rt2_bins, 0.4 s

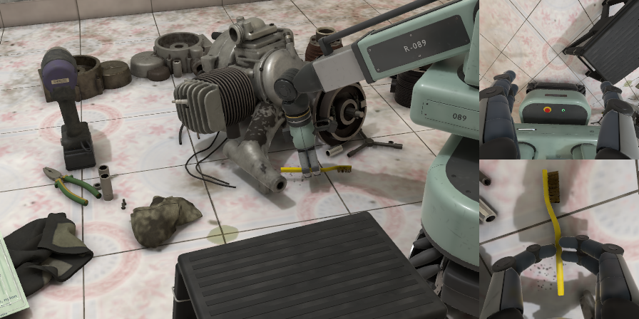R -6 -558 28, -12 21 -97, 87 50 0, 4, tips 0 -12 129, 12 8 130, -12 9 130. L 529 -7 525, 0 0 -100, 0 -100 0, 126, tips 0 75 145, 12 -74 147, -12 -74 147. Camera 1155 -11 895, -70 -46 -54, -53 85 -3

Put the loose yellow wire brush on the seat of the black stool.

0 128 128 134 128 128 128 255 128 128 128 128 128 128 128 128 128 128 128 128 128 128 128 0 128 128 128 128 128 128 128 128 128
